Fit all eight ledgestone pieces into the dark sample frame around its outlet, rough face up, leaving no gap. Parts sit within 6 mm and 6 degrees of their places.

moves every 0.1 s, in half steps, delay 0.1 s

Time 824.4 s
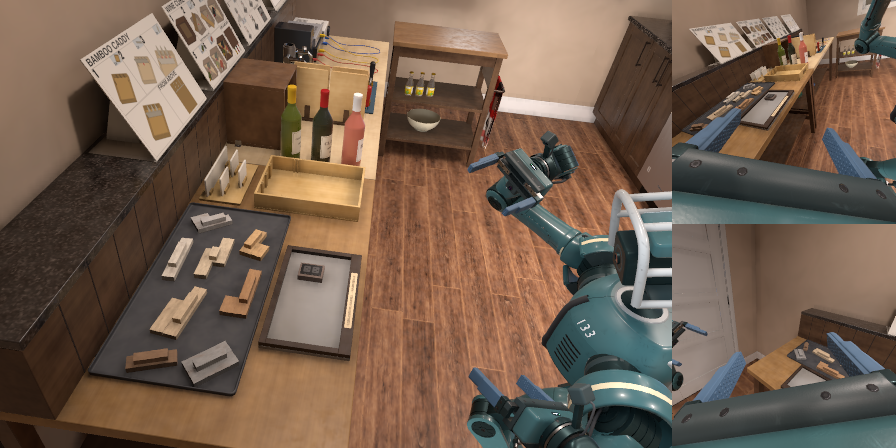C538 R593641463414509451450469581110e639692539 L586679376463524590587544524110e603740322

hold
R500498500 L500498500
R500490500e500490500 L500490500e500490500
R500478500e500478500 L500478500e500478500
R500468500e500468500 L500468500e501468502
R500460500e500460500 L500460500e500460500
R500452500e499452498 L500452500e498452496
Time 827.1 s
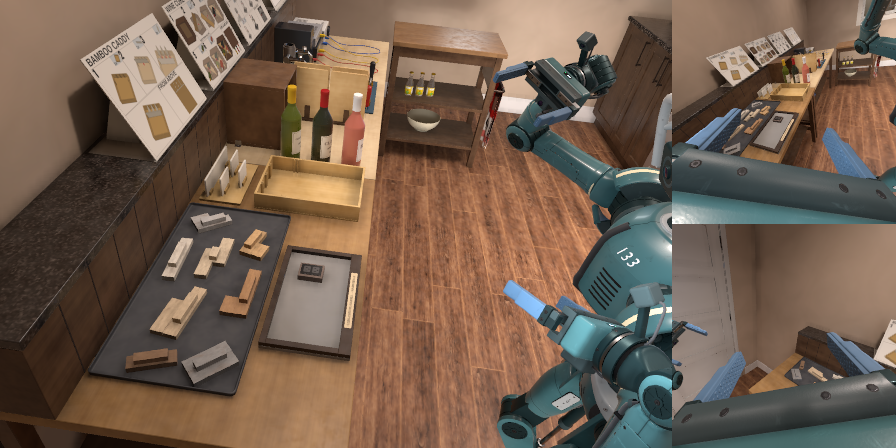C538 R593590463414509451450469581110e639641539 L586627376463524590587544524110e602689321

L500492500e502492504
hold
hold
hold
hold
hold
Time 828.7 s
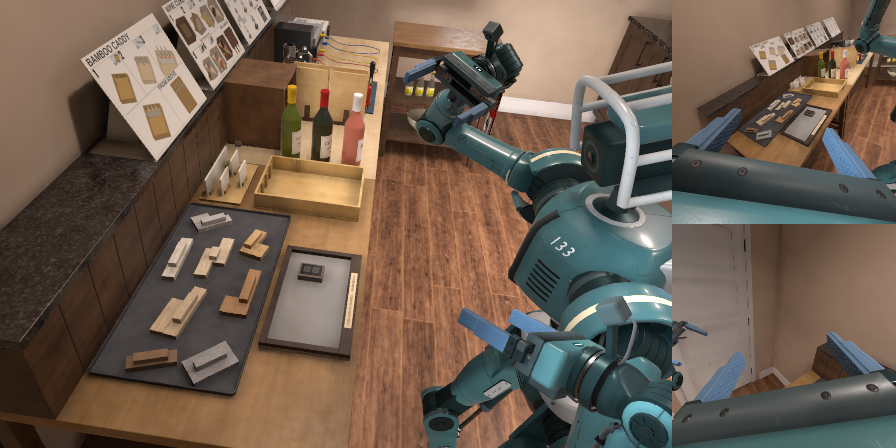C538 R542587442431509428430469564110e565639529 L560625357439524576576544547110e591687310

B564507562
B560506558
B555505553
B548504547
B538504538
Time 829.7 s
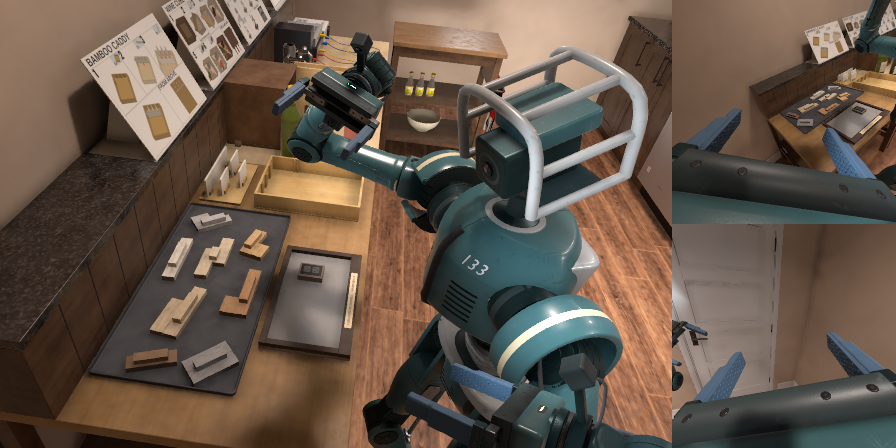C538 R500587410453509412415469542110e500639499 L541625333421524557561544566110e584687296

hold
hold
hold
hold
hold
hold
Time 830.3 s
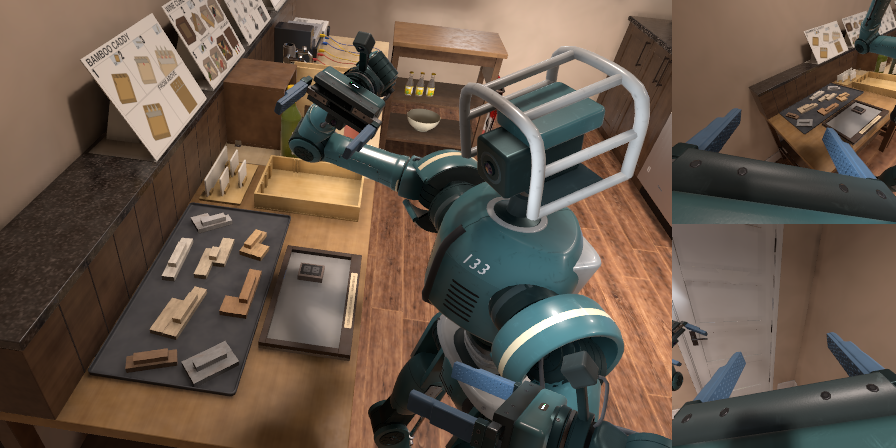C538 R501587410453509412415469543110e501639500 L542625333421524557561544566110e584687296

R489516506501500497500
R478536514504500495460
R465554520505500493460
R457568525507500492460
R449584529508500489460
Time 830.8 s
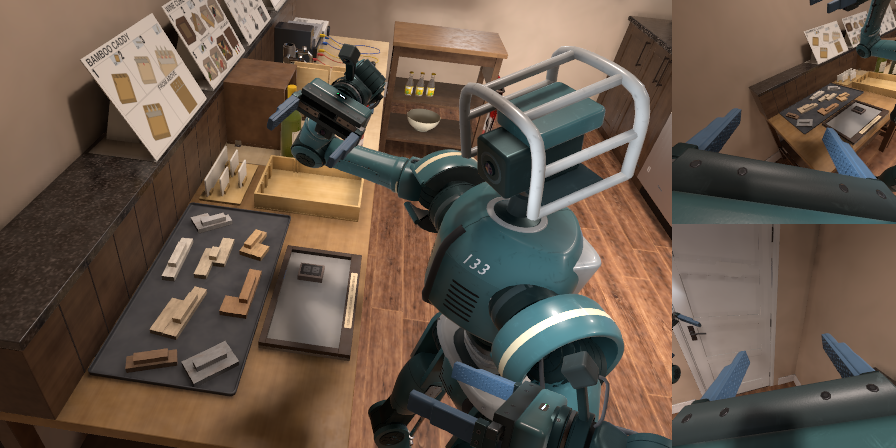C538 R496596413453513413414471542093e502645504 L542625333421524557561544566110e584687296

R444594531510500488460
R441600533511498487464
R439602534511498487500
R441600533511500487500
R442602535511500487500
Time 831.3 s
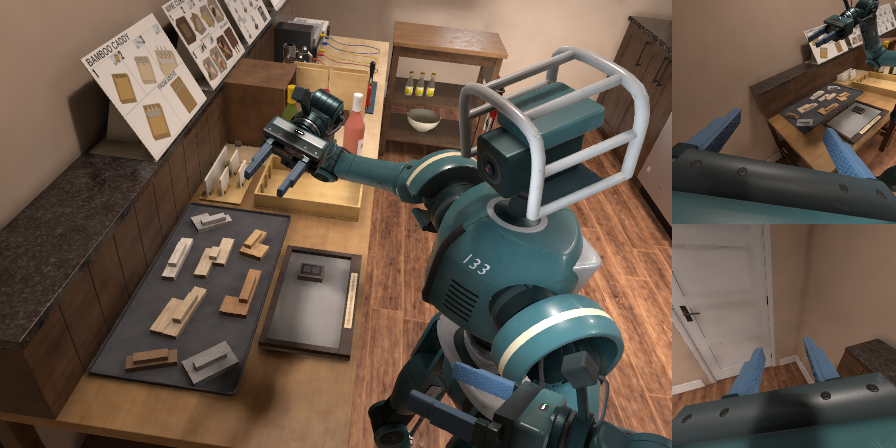C538 R481622422457527414410477538048e511663516 L542625333421524557561544566110e584687296

R443602534511500487500
R442602532511498487500
R442602532511498487500
R442602532512498489500
R445602533512500489500
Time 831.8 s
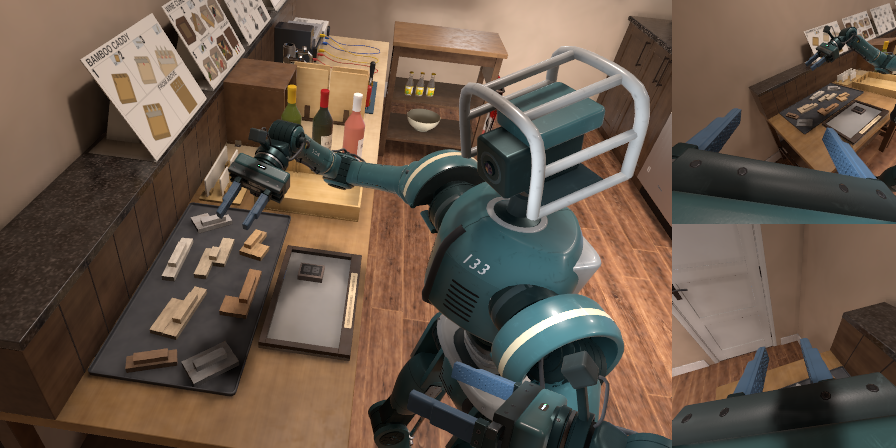C538 R464653432463542417407484534043e522674524 L542625333421524557561544566110e584687296

R445602533512500489500
R445602533512498489500
R445604533512498489500
R446604530512498489500
R446604530512498489500
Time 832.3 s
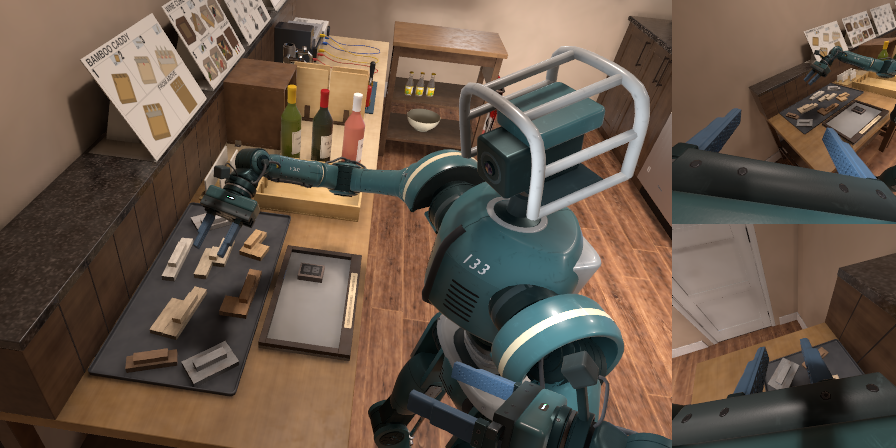C538 R451678440469553421405490531043e524679523 L542625333421524557561544566110e584687296

R447602532512498489500
R447602532513498491500
R447602532511496492500
R447604532513496491500
R449602531513498491500
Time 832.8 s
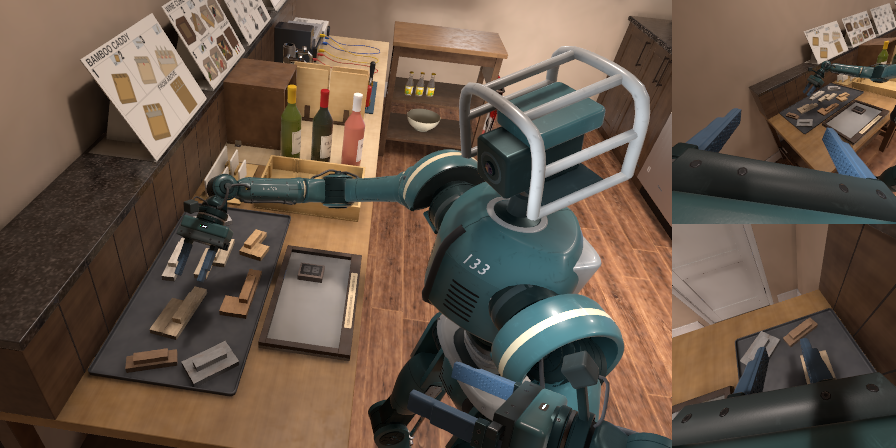C538 R435709450478565427404497526043e517683513 L542625333421524557561544566110e584687296

R451600528511498492500
R464588521510498493500
R474574516507500496500
R487556509
R496540505
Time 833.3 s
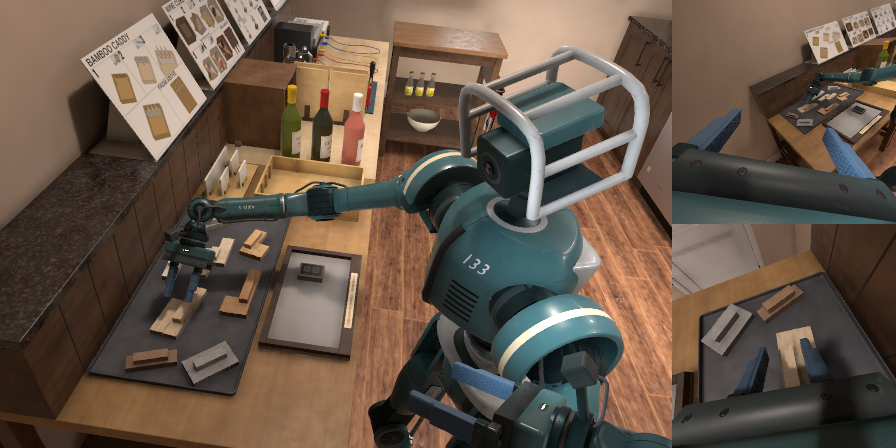C538 R427731455483571431403500524043e510683500 L542625333421524557561544566110e584687296

R498522501502500499500
hold
hold
hold
R506516503
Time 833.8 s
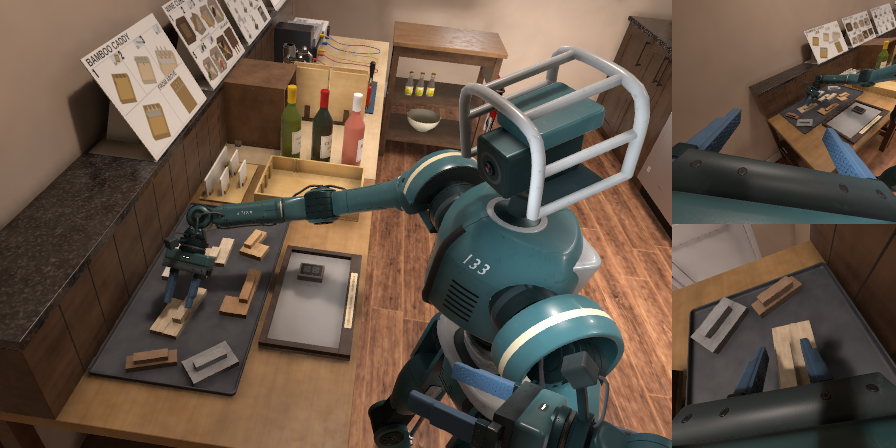C538 R427734455483571432403500524043e510684498 L542625333421524557561544566110e584687296

R509534504501502502494
R506536503
R503528501500500500491
R500520500
R499510498
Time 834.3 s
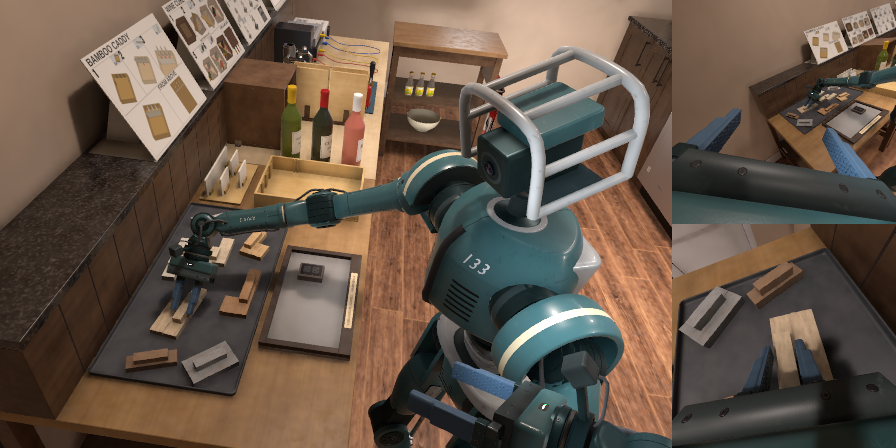C538 R428741456483571432403500525030e511686498 L542625333421524557561544566110e584687296

hold
hold
R500500500500500500470
hold
hold
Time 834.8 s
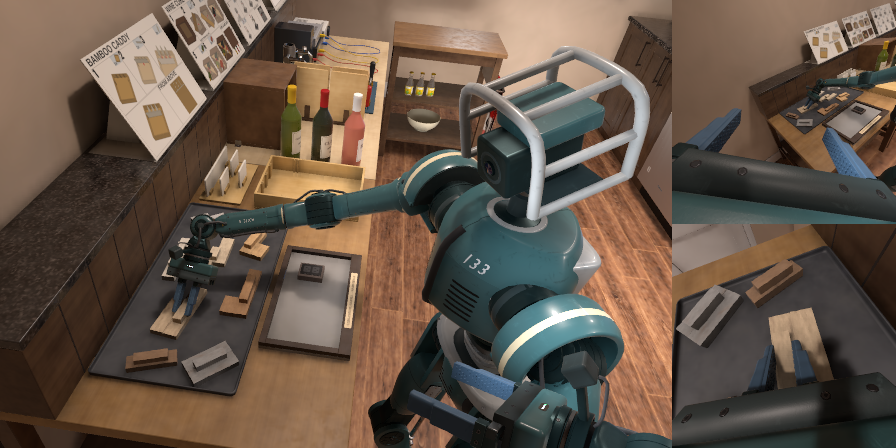C538 R428742455483571432403500525022e510686497 L542625333421524557561544566110e584687296

hold
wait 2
R501486502
R501466502
R500440500
R506424499
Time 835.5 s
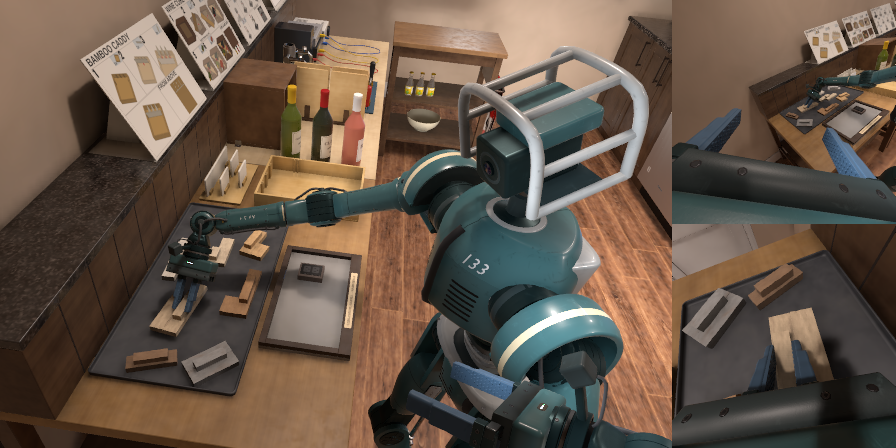C538 R428736456483572432403500525022e511685500 L541625333421524557561544566110e584687296

R536428499e531504556
R569442498498496501500e552516570
R597462497498494501500
R614476495498494501500
R626490495497494499500
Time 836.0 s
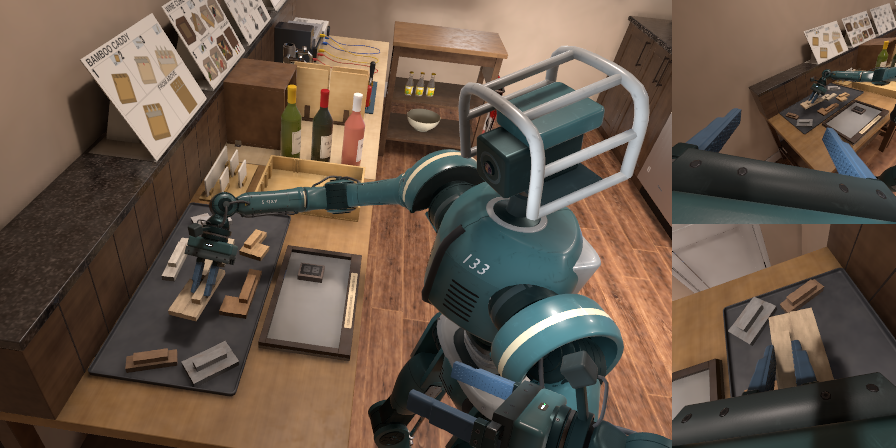C538 R444723455484572432403499523022e521687515 L541625333421524557561544566110e584687296

R628492494497494499500
R626494495499494498500
R626498495500494500500
R626502495498494501500
R626504495497494499500
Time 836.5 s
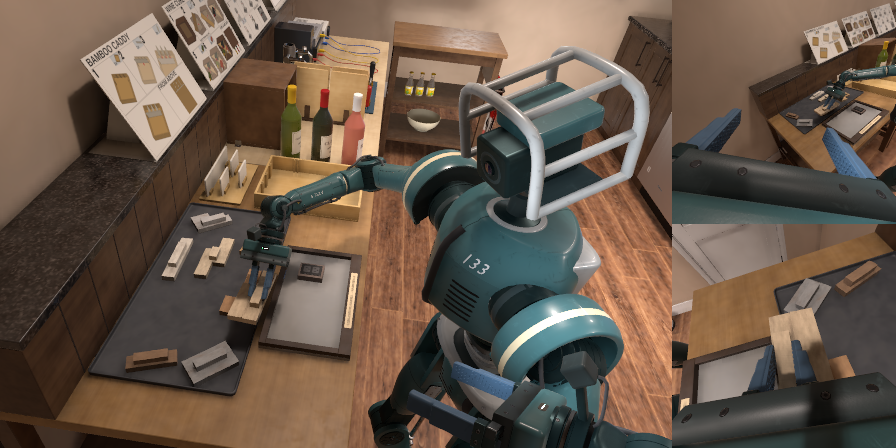C538 R482723454487571431402500518022e546677539 L542625333421524557561544566110e584687296

R624506496499494498500
R624508496500494500500
R620512496
R611514496500496500500
R589522497
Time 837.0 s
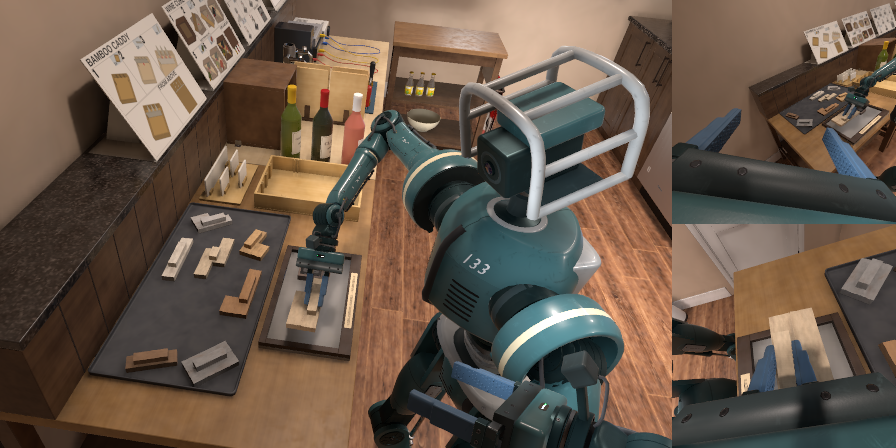C538 R511725452490571430401500514022e552653547 L542625333421524557561544566110e584687296

R557532497500496500500
R530536498
R512530501
R501516502
R498504501
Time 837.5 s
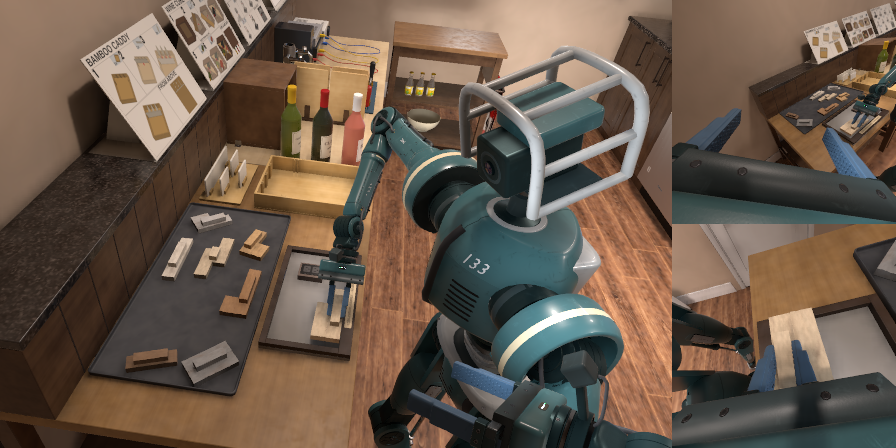C538 R522733452492571430401500511022e552651547 L542625333421524557561544566110e584687296

hold
hold
R500500500
R498502501
R498504501
R498506501499500503500
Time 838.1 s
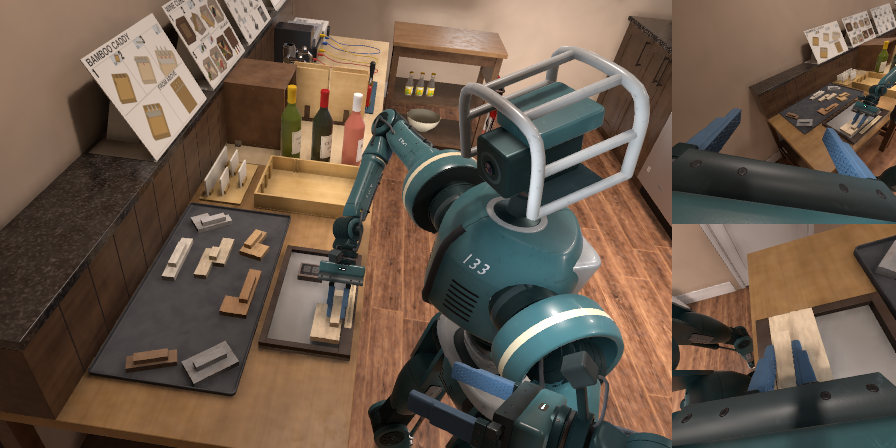C538 R522734452492571430401500512022e553653547 L542625333421524557561544566110e584687296

R500510500
R502510499
R500510500
R500510500
R504508498
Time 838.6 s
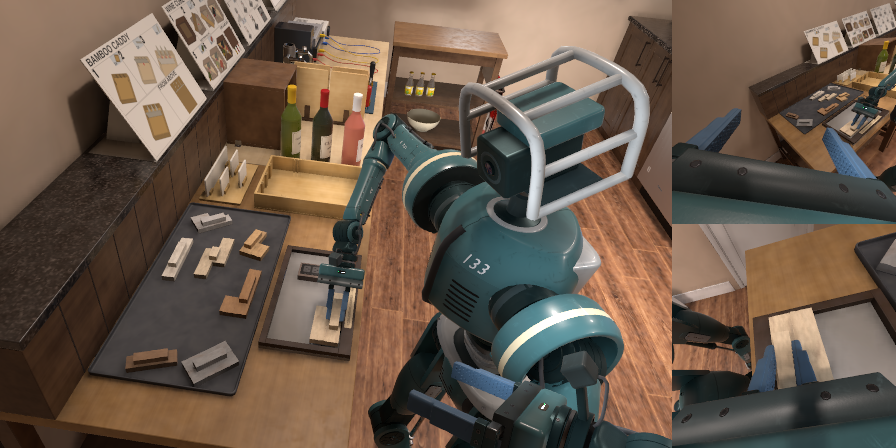C538 R522737452491571430401499511022e554656547 L542625333421524557561544566110e584687296

R504508498
R503508496
R501506497
hold
hold
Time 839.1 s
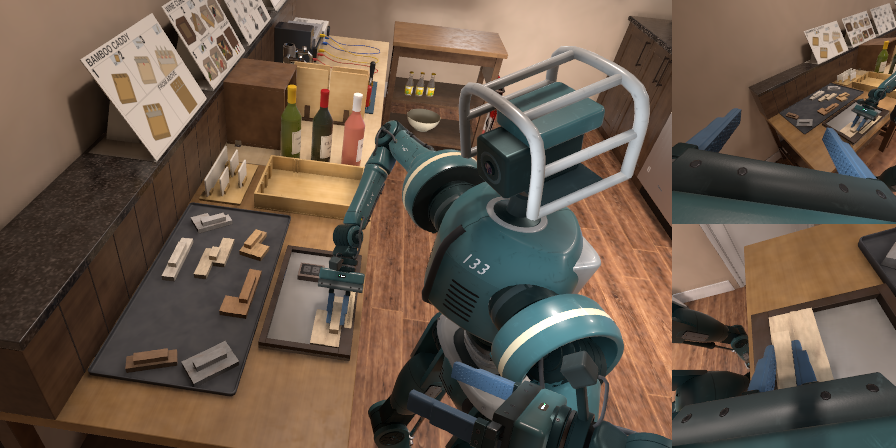C538 R522739452491571430401499511022e556660547 L542625333421524557561544566110e584687296

R500500500500500500512
hold
hold
hold
hold
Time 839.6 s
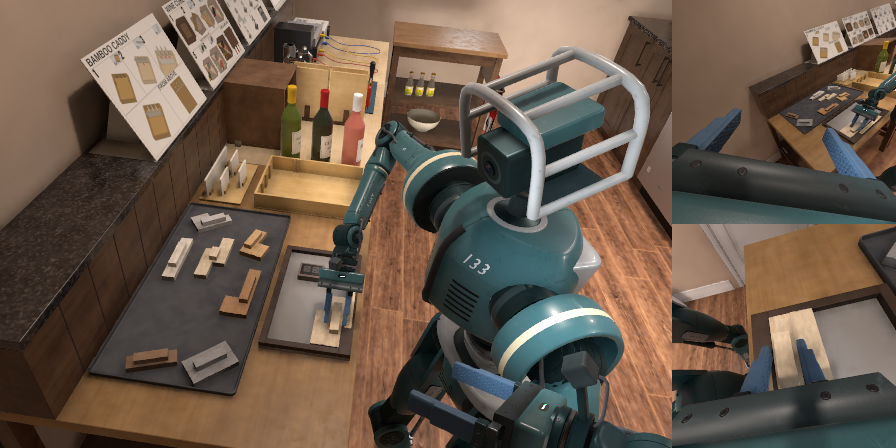C538 R522739452491571430401499511034e556660547 L542625333421524557561544566110e584687296

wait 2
R500480500
R498460501
R487444505502500499500
R470440511504500500510
R436460524511500499500
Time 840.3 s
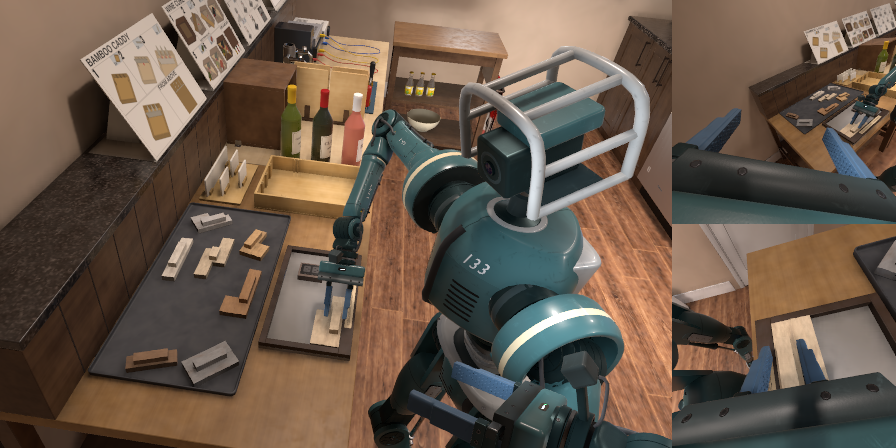C538 R521732452491572431401499511034e551650547 L542625333421524557561544566110e584687296

R406484536514500497500
R393496542516500496500
R390502544517500498500
R390508544520500499500
R389512542520500499500
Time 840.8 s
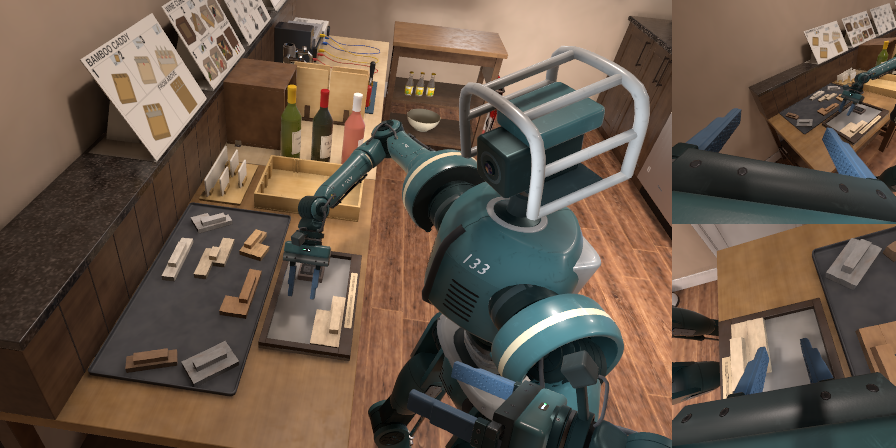C538 R498726462493580440401500511044e553663546 L542625333421524557561544566110e584687296

R392516543519502497500
R397518540519502497500
R412520535517500498500
R431522527513500500500
R457528518
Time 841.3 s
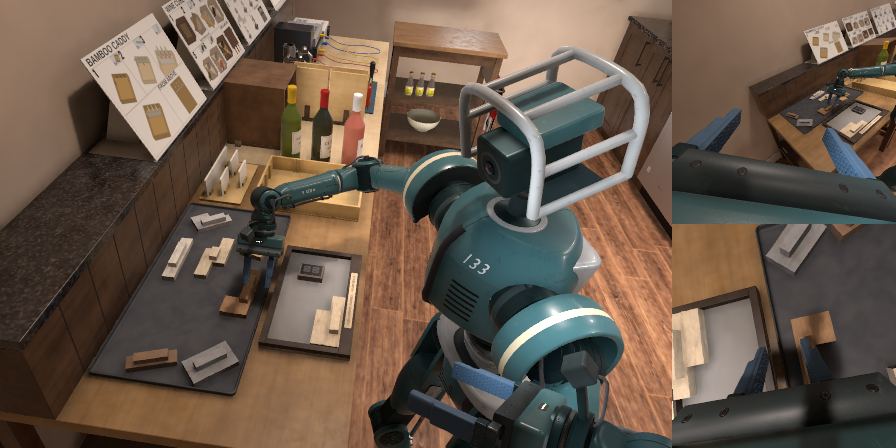C538 R470730472496589454401501512044e539682533 L542625333421524557561544566110e584687296

R481530507505500502500
R495520503
R498508501
hold
hold
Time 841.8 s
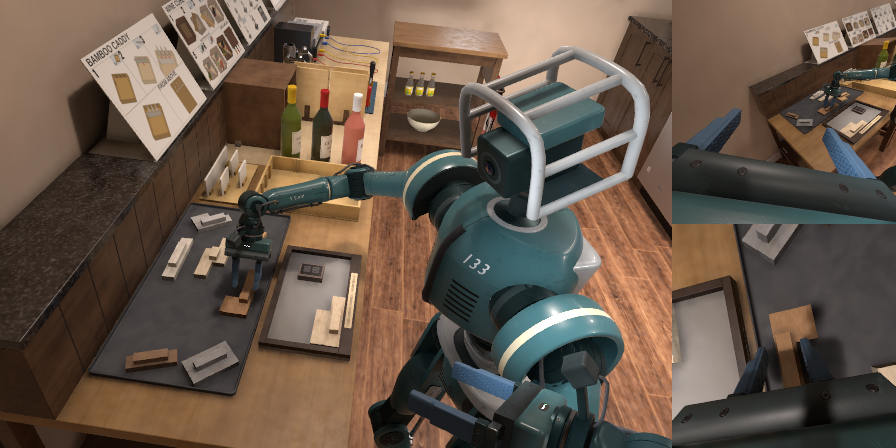C538 R464735475495590457401500511044e535684529 L542625333421524557561544566110e584687296

R501514502
R499528503502500499494
R500530500
R500522500501500502492
R500516500
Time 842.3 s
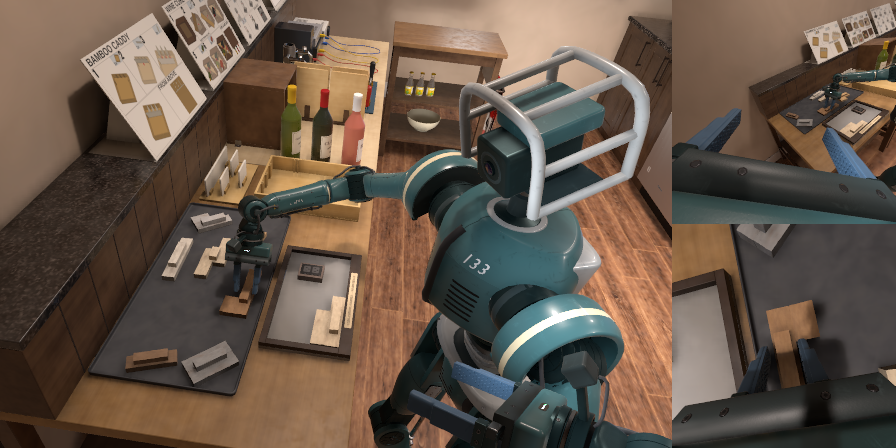C538 R464740475496591458401501511038e535686528 L542625333421524557561544566110e584687296

R500510500
hold
hold
R500500500500500500470
hold
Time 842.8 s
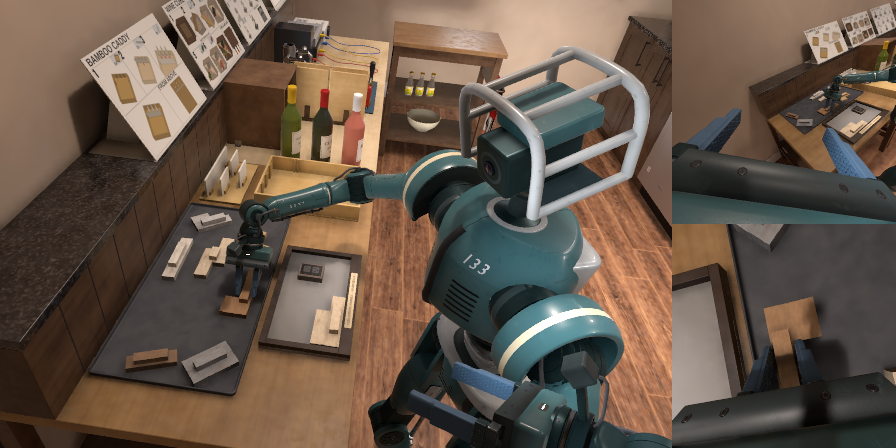C538 R464742475495591458401500511030e536686528 L542625333421524557561544566110e584687296

hold
hold
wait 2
R500484500
R500466500
R498440501500502500500
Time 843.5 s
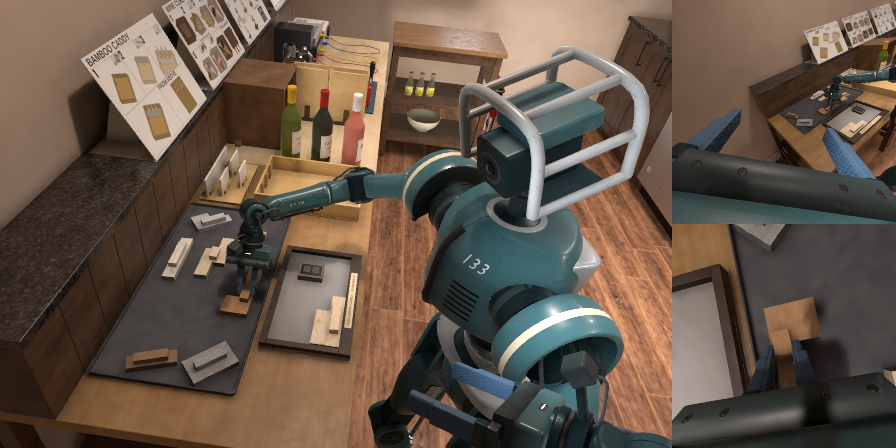C538 R465741475495591458401500512021e536686528 L541625333421524557561544566110e584687296

R501426502500506500500
R504430507498522501500
R510450515497542499500
R513472520499554498500
R513486520500558500500
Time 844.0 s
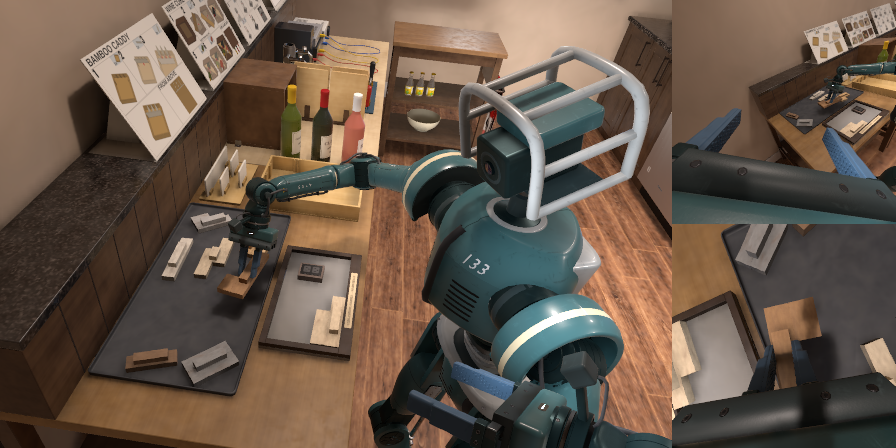C538 R466725478484591461408500539021e540677536 L542625333421524557561544566110e584687296

R514494518498560501500
R515496519498558501500
R514498522499558498500e526474520
R514498522499558498500
R516498521500558500500
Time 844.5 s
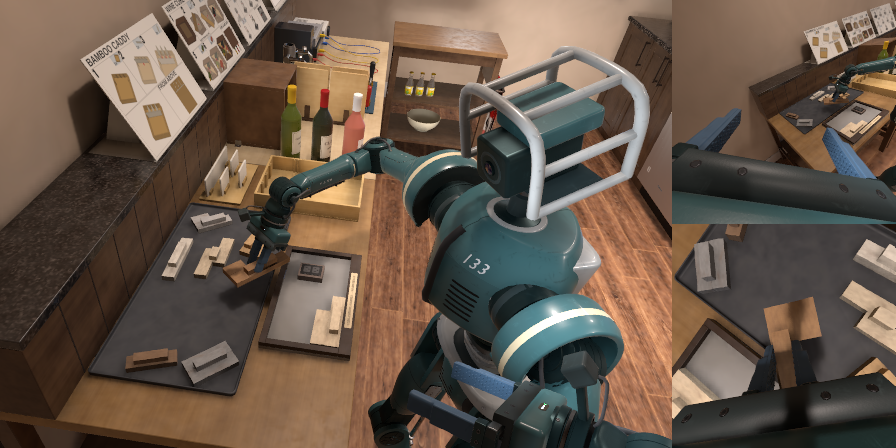C538 R470725483465590475442500581021e548669542 L542625333421524557561544566110e584687296

R516496523500558500500
R517498525499558498500
R517500525499560498500
R516498523500560500500
R518498522500558500500
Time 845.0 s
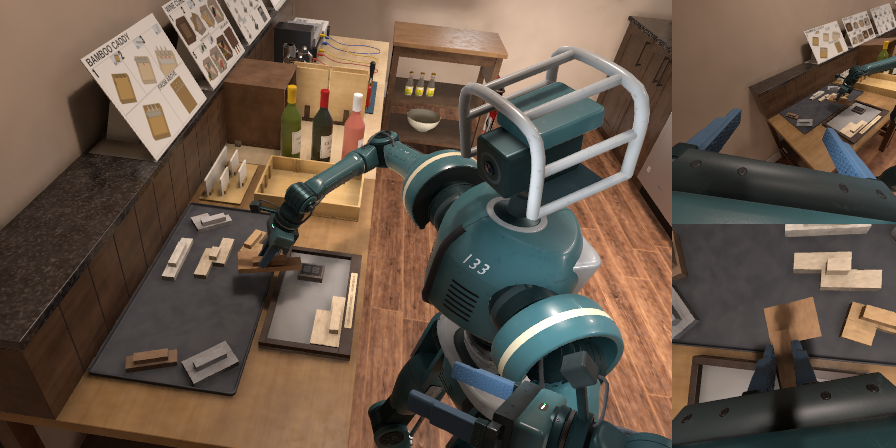C538 R473724489457590495488500599021e550666544 L542625333421524557561544566110e584687296

R519500524500558500500
R519500524500560500500
R521500523500560500500
R523502522500558500500
R523502522500558500500
